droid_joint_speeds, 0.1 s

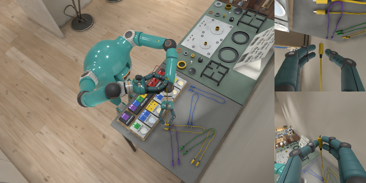R joints 143 63 -75 51 135 -51 68, 632 -123 669, 65 76 -9, 76 -65 1, 6, tips 0 -12 145, 12 12 146, -12 12 146. L joints 114 40 -97 83 -90 15 105, 634 -119 125, 44 -72 -53, 86 51 2, 24, tips 0 21 145, 12 -20 147, -12 -20 146. Torso joints 441. Base. Camera 924 -509 1475, -39 30 -87, 77 62 -13

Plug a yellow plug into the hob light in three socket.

[0.00, 0.00, 0.00, 0.00, 0.00, 0.00, 0.00, 1.00, 0.000, 0.000, 0.000, 0.000, 0.000, 0.000, 0.000, 0.000, 0.000, 0.00, 0.04, 0.05, 0.00, 0.18, 0.13, -0.21, 0.88, 0.000, -0.027, -0.001, 0.000, 0.026, 0.001, 0.000, 0.022, 0.000, 0.000, 0.000, 0.000, 0.00]
